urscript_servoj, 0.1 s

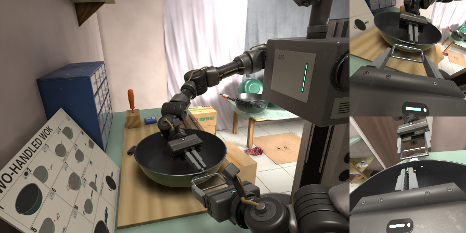R joints 77 0 -100 59 -14 44 -116, 544 195 89, -30 91 -28, 95 31 0, 7. L joints 88 64 -121 93 4 47 -113, 541 291 97, 18 -94 -29, -98 -19 0, 85. Torso joints 598. Base. Camera 701 727 475, -15 -92 -36, -98 18 -5
servoj([1.3420, 0.0082, -1.7533, 1.0244, -0.2420, 0.7744, -2.0202]) # right
rq_move(238) # right
servoj([1.5399, 1.1170, -2.1109, 1.6162, 0.0763, 0.8194, -1.9681]) # left
rq_move(59) # left
set_torso([0.598])
set_base([0.000, 0.000, 0.0000])

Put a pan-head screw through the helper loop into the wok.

servoj([1.3402, 0.0046, -1.7534, 1.0242, -0.2414, 0.7702, -2.0199]) # right
rq_move(255) # right
rq_move(82) # left
set_base([0.000, 0.000, 0.0003])
